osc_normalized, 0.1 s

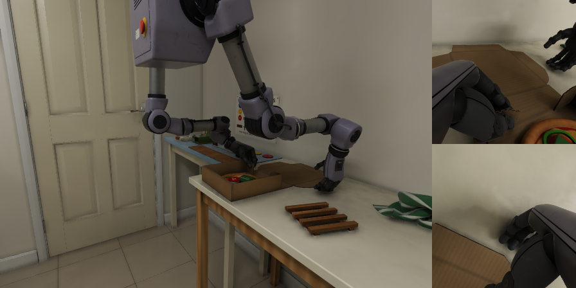R 545 -167 49, 12 82 -57, -8 -56 -82, 60, tips 15 9 124, 24 84 125, 5 84 126, -14 85 122, -36 85 110. L 392 79 48, -11 -70 -71, -98 18 -2, 0, tips 15 -41 124, 21 -53 125, 5 -53 125, -11 -52 122, -29 -50 109. Base. Camera -250 -736 370, 48 85 -22, 87 -49 2

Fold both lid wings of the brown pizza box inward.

[0.000, 0.000, 0.000, 0.000, 0.000, 0.000, -0.24, 0.000, 0.000, 0.000, 0.000, 0.000, 0.000, 0.000, 0.000, 0.000, 0.000, 0.000, 0.000, 0.000, 0.000, 0.000, -0.005, 0.001, 0.019, 0.003, -0.026, -0.001, 0.99, 0.000, 0.000, 0.000, 0.000, 0.000, 0.000, 0.000, 0.000, 0.000, 0.000, 0.000, 0.000, 0.000, 0.000, 0.000, 0.000, 0.000, 0.000]
